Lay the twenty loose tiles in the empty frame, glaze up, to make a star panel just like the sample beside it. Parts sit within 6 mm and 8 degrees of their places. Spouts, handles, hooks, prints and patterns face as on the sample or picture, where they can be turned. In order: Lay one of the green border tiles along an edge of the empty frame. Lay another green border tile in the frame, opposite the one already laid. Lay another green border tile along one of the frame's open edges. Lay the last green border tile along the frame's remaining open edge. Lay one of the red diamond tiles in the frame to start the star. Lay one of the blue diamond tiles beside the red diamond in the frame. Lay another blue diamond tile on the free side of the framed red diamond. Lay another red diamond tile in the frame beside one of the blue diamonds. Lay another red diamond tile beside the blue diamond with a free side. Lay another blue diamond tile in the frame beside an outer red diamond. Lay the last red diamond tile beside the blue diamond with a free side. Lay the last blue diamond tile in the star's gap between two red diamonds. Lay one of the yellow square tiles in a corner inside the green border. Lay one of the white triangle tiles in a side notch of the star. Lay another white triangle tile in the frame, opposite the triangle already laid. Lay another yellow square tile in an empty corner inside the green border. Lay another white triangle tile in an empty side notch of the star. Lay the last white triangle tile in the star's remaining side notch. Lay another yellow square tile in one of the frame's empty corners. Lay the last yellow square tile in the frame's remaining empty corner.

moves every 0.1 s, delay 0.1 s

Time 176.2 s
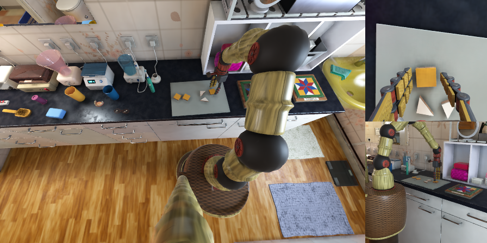C569 R558691388500600501525501403057e554552309

hold
hold
hold
hold
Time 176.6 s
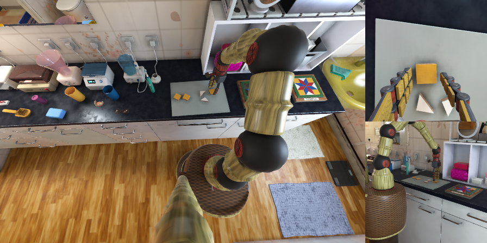C569 R557692388499600501526501403057e553552309

hold
hold
R503499499
hold
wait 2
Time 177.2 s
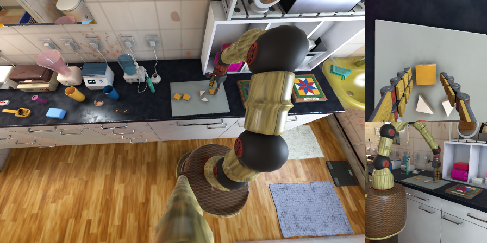C569 R557692388499600501526501403057e554552309

R501501499
R500504499
R501506499
R501506499
R501504499
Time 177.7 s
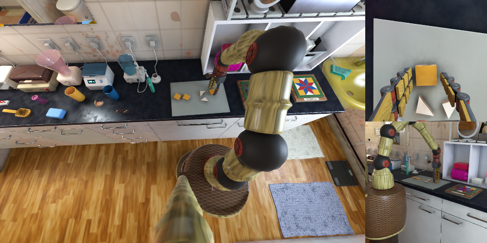C569 R557694388499600501526501403057e554553310

R500503498
hold
hold
hold
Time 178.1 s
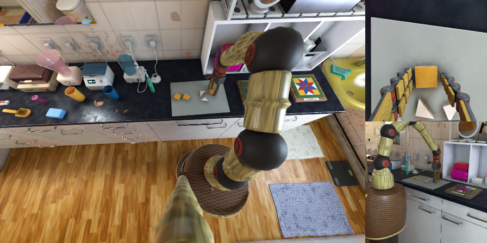C569 R557696388499600501526501403057e554554311

R501498499500500500484
hold
hold
hold
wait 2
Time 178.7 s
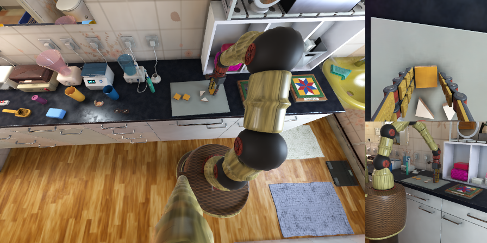C569 R557695388499600501526501403047e554554311

hold
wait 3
R501493499
R502488499
R509482501
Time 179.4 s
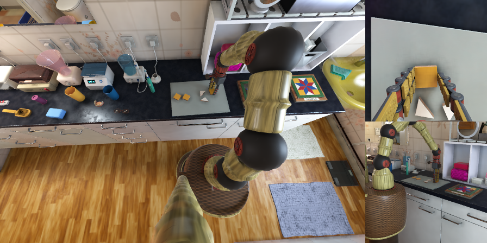C569 R557694388499600501526501403044e554553310

R518481501500501500500
R532483505500503500500
R544487506500504500500
R553492509500504500500
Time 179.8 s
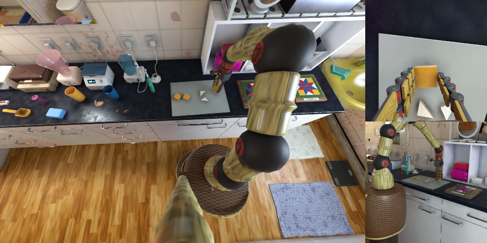C569 R566688390499600501523501403044e557551308

R557494509500504500500
R559497509500505499500
R559499508500505499500
R558501508500505499500
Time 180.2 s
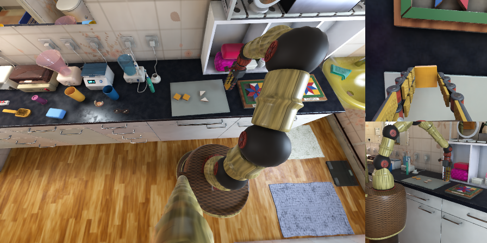C569 R588687394499600500517501401044e566554311

R558502508500505499500
R556502509501504499500
R553502509501504499500
R546502507500504499500
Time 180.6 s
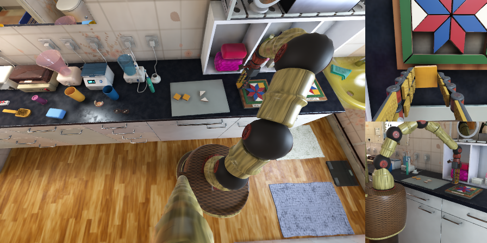C569 R611688398499600501511501401044e577560315

R537502505500503499500
R524500503501502499500
R512499501
R504498500
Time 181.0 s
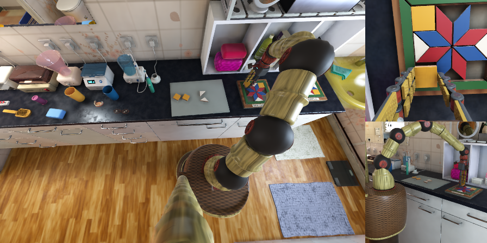C569 R624690400499600501507501400044e584565318

hold
hold
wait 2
R498498499
R497498499
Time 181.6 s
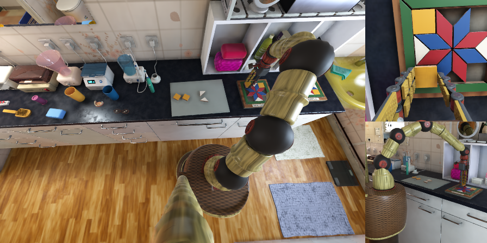C569 R625690401500600501507501400044e585566318

hold
R497498499
hold
hold
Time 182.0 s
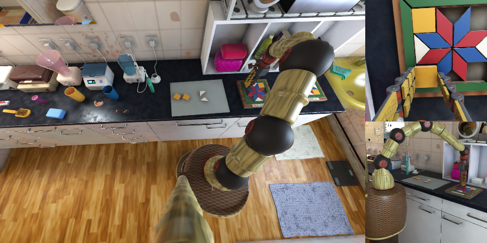C569 R625690401500600501507501400044e585566318

hold
R500499498
R500501498
R499503499
R498504499
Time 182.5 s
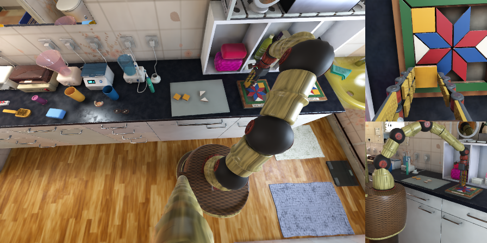C569 R625690400499600501507501400044e585566318

R498504499
R499504499
R499503499
hold
